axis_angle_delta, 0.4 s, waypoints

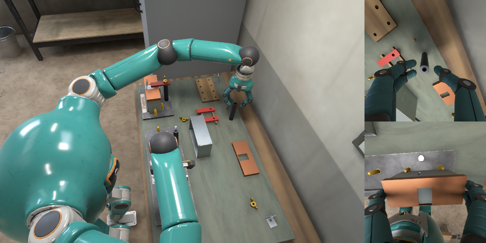R 348 -81 120, 2 0 -100, 8 -100 0, 126, tips 0 -85 140, 12 83 141, -12 83 141. L 657 247 120, 0 -1 -100, 87 -50 0, 35, tips 0 26 146, 12 -26 146, -12 -25 147. Base. Camera 350 -397 854, 8 61 -79, 99 -11 1

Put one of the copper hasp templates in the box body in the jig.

right position: 0.0 0.0 0.8; rotation: 0.93 0.35 0.13 0.2; thumb: 0.0 -0.6 -0.5; index: 0.0 0.6 -0.4; middle: 0.0 0.6 -0.4
left position: 0.1 0.0 -3.4; rotation: -0.44 -0.24 0.86 0.1; gripper: 2.3; thumb: 0.0 -0.7 0.0; index: 0.0 0.6 0.0; middle: 0.0 0.5 0.0
base: 0.0 0.0 0.0
